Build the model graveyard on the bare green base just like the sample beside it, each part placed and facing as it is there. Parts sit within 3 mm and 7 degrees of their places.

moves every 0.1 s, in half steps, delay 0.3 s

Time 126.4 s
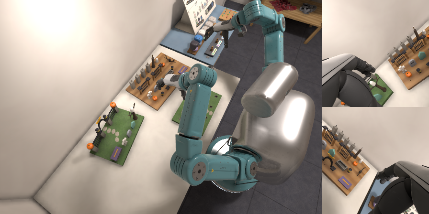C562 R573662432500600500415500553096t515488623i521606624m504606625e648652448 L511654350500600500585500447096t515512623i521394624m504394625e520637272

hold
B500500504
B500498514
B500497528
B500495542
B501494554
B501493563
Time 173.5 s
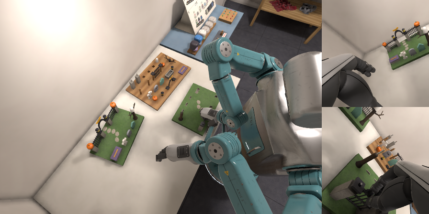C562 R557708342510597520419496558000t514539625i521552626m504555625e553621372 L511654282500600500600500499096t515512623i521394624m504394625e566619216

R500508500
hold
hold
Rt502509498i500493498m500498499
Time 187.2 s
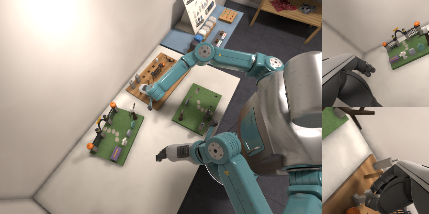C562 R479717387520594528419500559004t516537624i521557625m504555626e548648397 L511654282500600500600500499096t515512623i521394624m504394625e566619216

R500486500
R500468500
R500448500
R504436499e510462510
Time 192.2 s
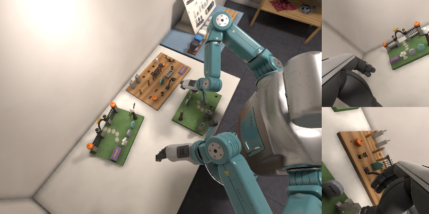C562 R533702389513595530411497546045t516517624i521577625m504577626e569631427 L512653282500600500600500499096t515512623i521394624m504394625e567619216

R399490544493504516500e504508507
R396494542493504516500e496506499
R396498542493504516500
R396502540491504514500
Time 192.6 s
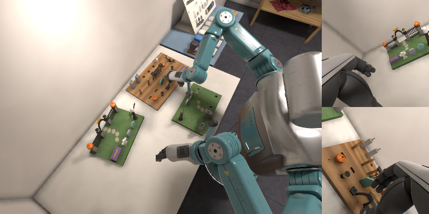C562 R511699397505597524414492550046t516516624i521577625m504577626e572632431 L511653282500600500600500499096t515512623i521394624m504394625e567619216

R396502540491504516500
R398502540493504516500e478516482
R398502540493504516500e470518474
R396502540493504516500e467520468
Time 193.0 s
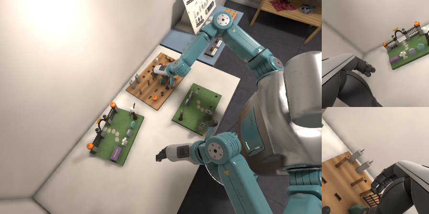C562 R489699406496598518417487554046t516516624i521577625m504577626e569636429 L511654282500600500600500499096t515512623i521394624m504394625e567619216

R400506539493504516500e464524463
R409512535495502513500
R434518524496502511500
R458522513
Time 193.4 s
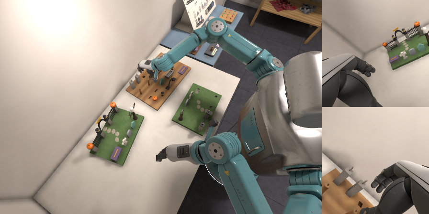C562 R468699415487598513420482557046t516516624i521577625m504577626e562640422 L511654282500600500600500499096t515512623i521394624m504394625e566619216

R480516504
R494508499
hold
hold
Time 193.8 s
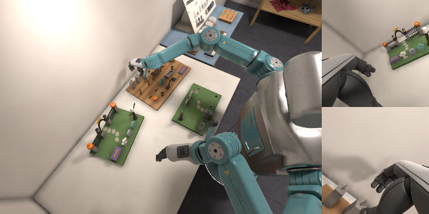C562 R460702417484598512421480558046t516516624i521577625m504577626e557645417 L511654282500600500600500499096t515512623i521394624m504394625e566619216

hold
hold
R500524502t499506500i500495500m500494500
R500546502
R500556502t500505500i500495500m500494500
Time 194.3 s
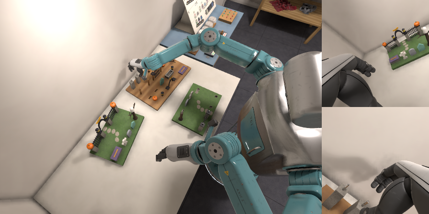C562 R460703417483598512421479558046t516516624i521577625m504577626e557645416 L511654282500600500600500499096t515512623i521394624m504394625e566619216

R498550500t500505500i500495500m500494500
R500536500t500504500i500495500m500494500
R500520500t500504500i500495500m500494500
R500508500t500505500i500495500m500494500
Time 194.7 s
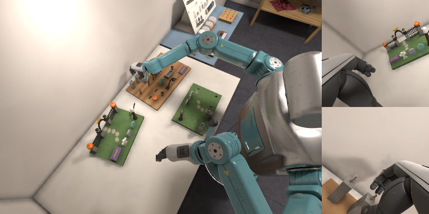C562 R460714418484598512421479558031t515523625i521570625m504568626e556650416 L511654282500600500600500499096t515512623i521394624m504394625e566619216

R500502500t500505500i500495500m500494500
Rt500505500i500495500m500494500
Rt500500499i500495500m500499499
Rt500504499i500499500m500498499
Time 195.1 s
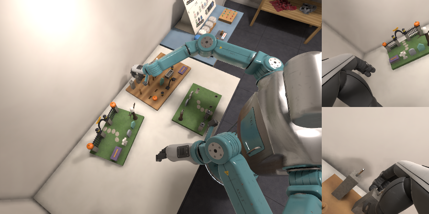C562 R460715417483598512421479558020t515528625i521564625m504562626e556652415 L511654282500600500600500499096t515512623i521394624m504394625e566619216

Rt500509498i500497499m500497499
Rt501514497i499495498m500495499
Ri499493498m500495498
Rt501513496i499492497m501494497
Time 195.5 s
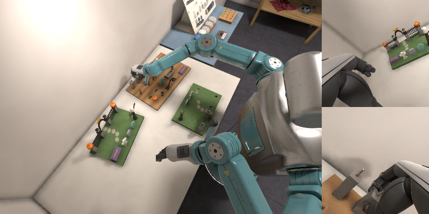C562 R460715417483598512421479558019t515528625i521562626m504561626e556652415 L511654282500600500600500499096t515512623i521394624m504394625e566619216

hold
hold
Ri500493498
R500496500
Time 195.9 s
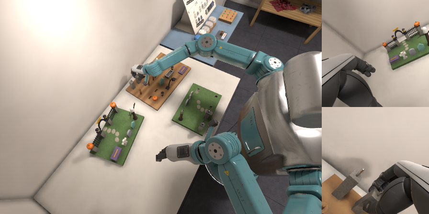C562 R460715417483598512421479558017t515529624i521562625m504560626e556652415 L511654282500600500600500499096t515512623i521394624m504394625e566619216

R500482500e504484501
R500464500e505476503
R500438500e508468507
R500416500e512460510
R500406500e514454507
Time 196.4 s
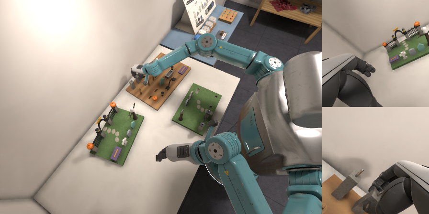C562 R460712418483598512421479558017t516529624i521562625m505561625e556649416 L511653282500600500600500499096t515512623i521394624m504394625e567619216

R504410499500496500500e514456509
R513434493500488500500
R525460491500480500500
R540478485500470500500
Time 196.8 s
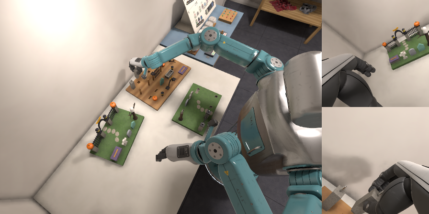C562 R460694417483598512420479557017t516529624i521562625m505561625e558641417 L511654282500600500600500499096t515512623i521394624m504394625e566619216

R553484481500464500500
R559490477498460500500
R558496475498460500500
R554498476500460500500
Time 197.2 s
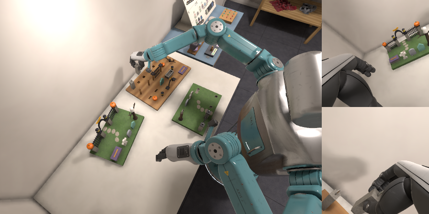C562 R466688415481598510412479543017t516529624i521562625m505561625e567637428 L511654282500600500600500499096t515512623i521394624m504394625e567619216

R555500478500460498500e549504541
R553500479500460498500e551506536
R553500479500460498500e547508531 Le500498502
R551500479500462500500e547512529
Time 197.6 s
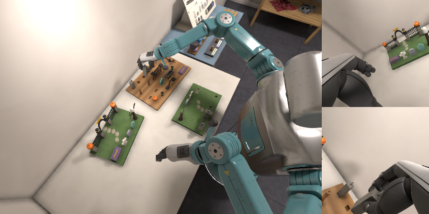C562 R480686409479598503403479513017t516529624i521562625m505561625e579638438 L511654282500600500600500499096t515512623i521394624m504394625e567619216

R551500481498462500500e544514523
R551500481498460498500
R549500481500460498500
R547500480500460500500
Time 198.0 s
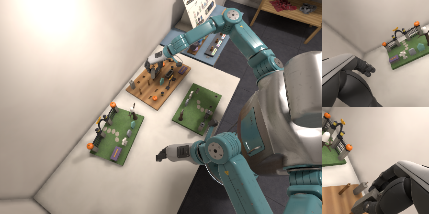C562 R489687405478598498403478488017t516529624i521562625m505561625e589640444 L511654282500600500600500499096t515512623i521394624m504394625e567619216

R547500480500460500500
R549502479500460500500
R547502482500460500500
R547502482500460498500
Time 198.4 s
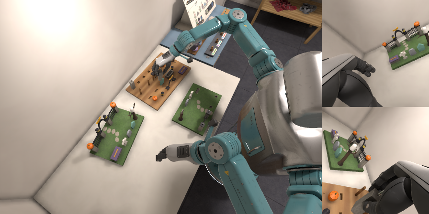C562 R501687400481598491412478458017t516529624i521562625m505561625e596644448 L511654282500600500600500499096t515512623i521394624m504394625e567619216

R547500480502460498500
R547502480500460500500
R547502480500460500500
R545502482500462500500
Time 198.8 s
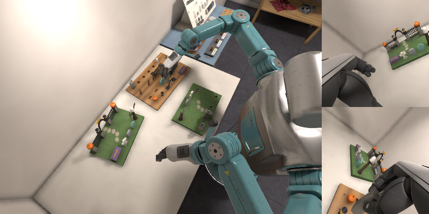C562 R511687396484598486427479435017t516529624i521562625m505561625e600647449 L511654282500600500600500499096t515512623i521394624m504394625e567619216

R545502480500460500500
R545504480500460500500
R545504480500460500500
R547504482500460500500
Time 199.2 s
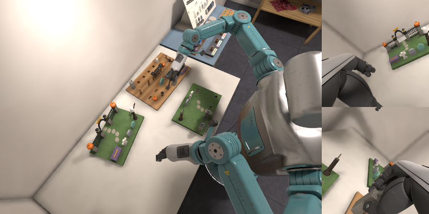C562 R521687392488598482449479417017t516529624i521562625m505561625e602648450 L511654282500600500600500499096t515512623i521394624m504394625e567619216

R547506480500460498500e496494501
R545506480500462498500
R545504480502462500500
R547506480502460500500
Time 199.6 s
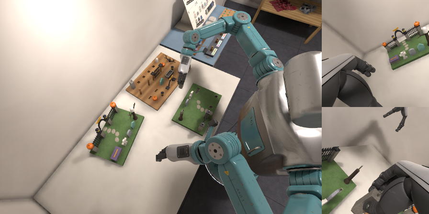C562 R530688388493598480472479406017t516529624i521562625m505560625e601649450 L511654282500600500600500499096t515512623i521394624m504394625e567619216

R547506480500460500500
R547508480500462498500
R547510480500462498500
R546512478500460500500
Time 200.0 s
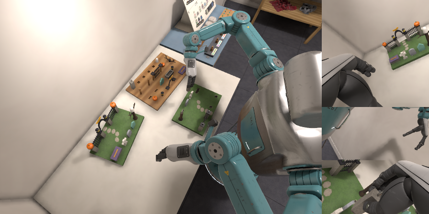C562 R540689384499598479500479402017t516529624i521562625m505561625e600648450 L511654282500600500600500499096t515512623i521394624m504394625e567619216

R548512478500460500500
R548512478500462500500e482492494
R548514478500462500500
R547518480500462500500
